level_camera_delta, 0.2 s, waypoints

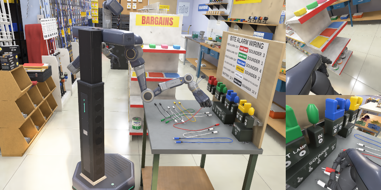R 475 592 1502, 44 86 24, 38 6 -92, 0, tips 18 36 106, 20 57 108, 6 44 64, -10 42 57, -22 42 51. L -227 480 2107, 22 97 -14, -52 0 -85, 72, tips 15 12 123, 15 -106 124, 6 -44 74, -10 -40 66, -21 -39 59. Base. Camera 661, 2 33 94, 100 -5 0

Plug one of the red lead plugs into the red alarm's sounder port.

R497490548503507501501t502517490i502484490m500501500r500500500l500499501 L500500500t500500500i500500500m500500500r500500500l499500500 B500500500
